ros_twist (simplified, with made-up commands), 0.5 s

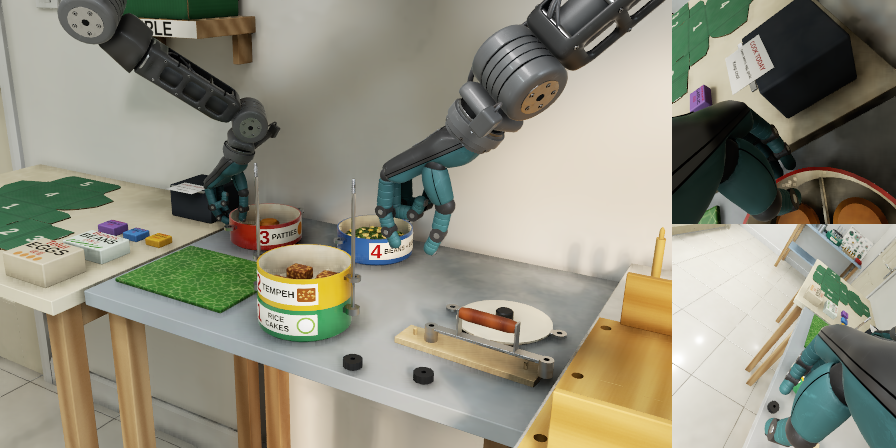R -98 -261 1001, 0 0 -100, 0 100 0, 16, tips 15 25 124, 15 69 126, 6 43 74, -10 41 66. L 329 361 799, 2 -24 -97, 9 -97 24, 19, tips 15 -31 124, 23 -65 125, 6 -64 125, -10 -40 65. Base. Camera -814 -603 1294, 80 50 -33, 53 -85 0

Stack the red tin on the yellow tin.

right_twist: {linear: {x: 0.000, y: 0.000, z: 0.000}, angular: {x: 0.00, y: 0.00, z: 0.00}}
right_gripper: {position: 0.016}
right_thumb: {thumb_x: 0.000, thumb_y: 0.000, thumb_z: 0.000}
right_index: {index_x: 0.000, index_y: 0.000, index_z: 0.000}
right_middle: {middle_x: 0.000, middle_y: 0.000, middle_z: 0.000}
right_ring: {ring_x: 0.000, ring_y: 0.000, ring_z: 0.000}
left_twist: {linear: {x: -0.001, y: -0.001, z: -0.001}, angular: {x: 0.00, y: 0.00, z: 0.00}}
left_gripper: {position: 0.009}
left_thumb: {thumb_x: -0.001, thumb_y: -0.009, thumb_z: 0.000}
left_index: {index_x: 0.000, index_y: 0.012, index_z: 0.000}
left_middle: {middle_x: 0.000, middle_y: 0.014, middle_z: 0.000}
left_ring: {ring_x: 0.000, ring_y: 0.000, ring_z: 0.002}
cmd_vel: {linear: {x: 0.000, y: 0.000}, angular: {z: 0.000}}
